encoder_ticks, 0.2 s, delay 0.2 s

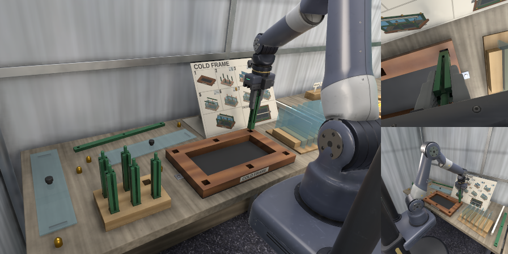R joints 18 31 89 0 59 -18, 477 -136 145, 0 0 -100, -1 -100 0, 19. Torso joints 535. Base. Camera -154 569 504, 74 -49 -46, -53 -85 6
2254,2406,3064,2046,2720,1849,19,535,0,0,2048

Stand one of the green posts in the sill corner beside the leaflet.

2254,2418,3067,2046,2705,1848,0,535,0,0,2048
